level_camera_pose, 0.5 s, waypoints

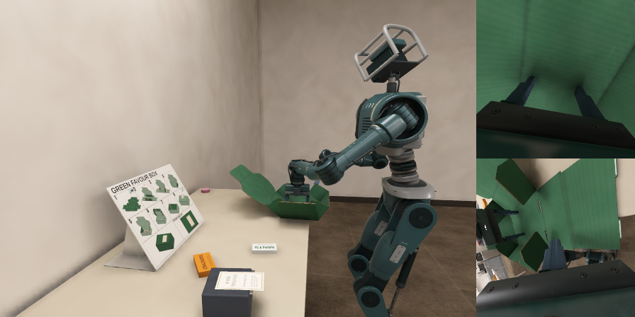R 404 426 1545, -42 74 -52, 21 64 74, 0. L 267 471 1340, 0 100 -1, 97 0 -26, 79. Base. Camera 1266, -1 16 99, 100 4 0
R601606636458574448521564574000 L567618585500600499597500474079 B500500500

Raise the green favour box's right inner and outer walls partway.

R612614663444558441517578560000 L567622585500600499597500474079
